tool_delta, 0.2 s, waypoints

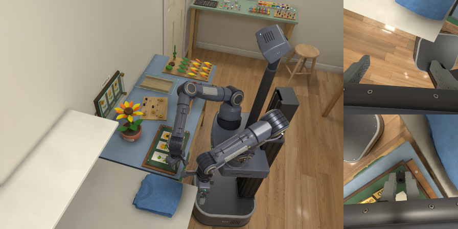R 48 1284 813, 0 100 0, -73 0 -68, 15. L 160 1082 563, 0 100 0, 4 0 100, 110. Base. Camera 1335, 2 72 69, 100 -2 0

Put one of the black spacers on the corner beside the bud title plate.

R500500513500500500494 L500500500500500500500 B500500500
